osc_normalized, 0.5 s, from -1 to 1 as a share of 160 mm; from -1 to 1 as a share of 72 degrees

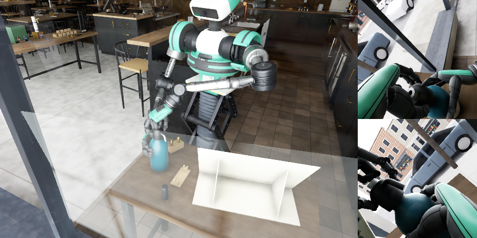R 520 77 127, 10 99 0, 99 -10 1, 87, tips 15 -10 124, 21 92 126, 4 92 126, -13 91 122, -27 92 108. L 518 70 214, -1 1 -100, -85 53 1, 43, tips 17 -16 124, 23 -73 125, 6 -75 125, -10 -40 60, -21 -40 54. Base. Camera 1124 704 802, -66 -55 -52, -65 76 2

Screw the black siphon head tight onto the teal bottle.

[0.000, 0.000, 0.000, 0.000, 0.000, 0.000, -0.49, 0.000, 0.000, 0.000, 0.000, 0.000, 0.000, 0.000, 0.000, 0.000, 0.000, 0.000, 0.000, 0.000, 0.000, 0.000, 0.007, -0.002, 0.001, 0.003, -0.004, -0.572, 0.41, 0.000, 0.000, 0.000, 0.000, 0.000, 0.000, 0.000, 0.000, 0.000, 0.001, -0.010, -0.015, -0.007, -0.006, -0.014, 0.000, 0.000, 0.000]
